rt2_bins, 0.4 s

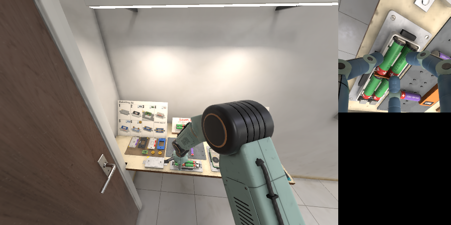R 475 156 41, 21 -2 -98, 98 -6 21, 37, tips 0 -27 147, 23 13 147, -23 13 147. Base. Camera 58 213 737, 81 2 -58, 3 -100 0

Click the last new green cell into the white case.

0 113 130 128 131 166 129 188 128 128 128 128 128 128 128 128 128 128 128 128
